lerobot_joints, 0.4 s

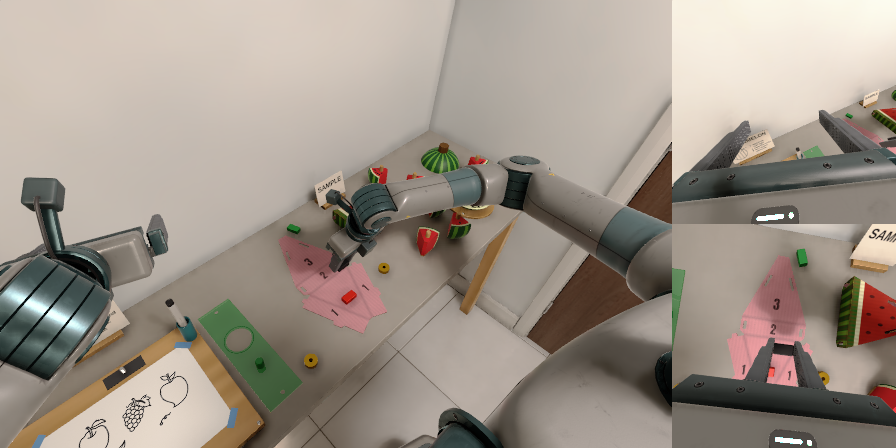R joints 72 16 -83 106 -124 89 69, 596 38 69, 31 10 -95, 31 -95 0, 35. L joints 57 93 -28 141 67 -71 -126, 521 438 415, 85 2 -52, 0 -100 -3, 128. Torso joints 661. Base. Camera 79 299 798, 63 -30 -72, -42 -91 1
{"right_j1.pos": 71.7, "right_j2.pos": 15.7, "right_j3.pos": -83.4, "right_j4.pos": 105.8, "right_j5.pos": -124.5, "right_j6.pos": 89.5, "right_j7.pos": 69.4, "right_grip.pos": 27, "left_j1.pos": 56.9, "left_j2.pos": 92.6, "left_j3.pos": -27.8, "left_j4.pos": 141.4, "left_j5.pos": 66.9, "left_j6.pos": -70.9, "left_j7.pos": -126.3, "left_grip.pos": 100, "t1.pos": 661.5, "forward.pos": 0.0, "left.pos": 0.0, "turn_left.pos": 0.0}

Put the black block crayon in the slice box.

{"right_j1.pos": 69.0, "right_j2.pos": 15.7, "right_j3.pos": -85.2, "right_j4.pos": 104.2, "right_j5.pos": -127.7, "right_j6.pos": 86.9, "right_j7.pos": 68.9, "right_grip.pos": 22, "left_j1.pos": 56.9, "left_j2.pos": 92.6, "left_j3.pos": -27.8, "left_j4.pos": 141.4, "left_j5.pos": 66.9, "left_j6.pos": -70.9, "left_j7.pos": -126.3, "left_grip.pos": 100, "t1.pos": 661.5, "forward.pos": 0.0, "left.pos": 0.1, "turn_left.pos": 0.0}
